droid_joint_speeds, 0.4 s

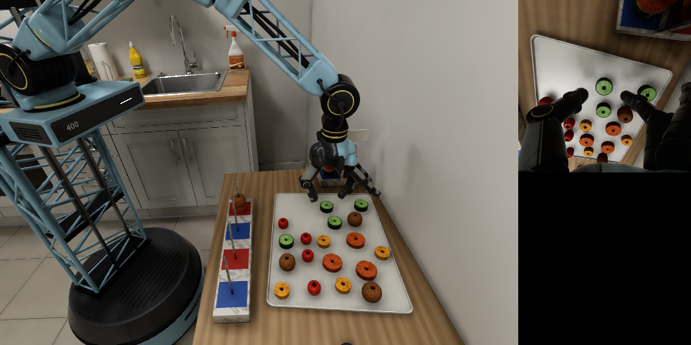R joints -1 60 10 75 -11 46 -12, 863 97 62, -1 0 -100, 90 44 -1, 57, tips 0 -41 176, 30 124 157, 0 39 178, -30 122 159. Torso joints 580. Camera 922 -511 546, -33 76 -56, 93 35 -7

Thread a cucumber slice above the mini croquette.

[-0.01, 0.11, -0.02, -0.03, -0.01, -0.09, 0.00, 0.76, 0.000, 0.027, 0.000, 0.000, 0.000, 0.000, 0.000, -0.026, 0.000, 0.000, -0.002, 0.005, 0.000]
